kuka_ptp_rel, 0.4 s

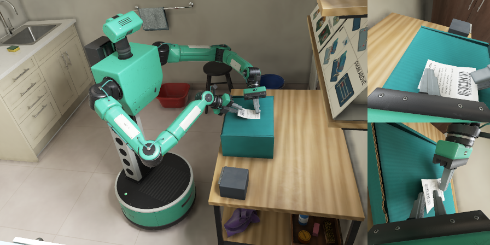R joints 67 17 -71 103 -140 59 -37, 631 124 171, 55 60 -57, 58 22 79, 19. L joints 67 49 -67 93 -86 45 -27, 715 172 154, 44 -68 -59, -86 -51 -5, 0. Torso joints 583. Base. Camera 1202 -1040 1116, -50 62 -61, 83 54 -13

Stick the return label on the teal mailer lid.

R: PTP_REL {A1 -0.64, A2 1.25, A3 0.07, A4 3.79, A5 -1.10, A6 1.80, A7 1.84}
L: PTP_REL {A1 -0.23, A2 0.51, A3 -0.13, A4 1.18, A5 -0.59, A6 -0.34, A7 0.89}
